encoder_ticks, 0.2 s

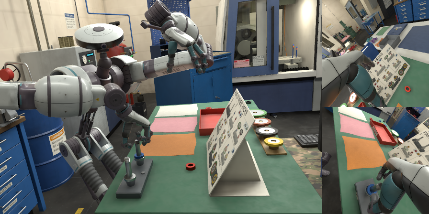R joints -19 110 48 134 105 -52 -17, 502 -222 105, -5 -15 -99, 31 94 -16, 30, tips 24 24 135, 24 93 137, 9 55 85. L joints 128 21 -59 109 67 -115 75, 657 -50 395, 0 0 -100, -100 0 0, 119, tips 21 14 152, 30 -130 154, 6 -130 154. Torso joints 382. Base. Camera 1184 -946 546, -57 77 -28, 82 57 -11
1834,3294,2594,3573,3239,1456,1855,30,24,24,135,24,93,137,9,55,85,3501,2287,1374,3286,2809,740,2899,119,21,14,152,30,-130,154,6,-130,154,382,0,0,2048

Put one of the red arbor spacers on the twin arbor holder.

1834,3291,2594,3573,3241,1457,1852,33,24,22,136,24,95,138,9,55,91,3501,2287,1374,3286,2809,740,2899,119,21,14,152,30,-130,154,6,-130,154,382,0,0,2048
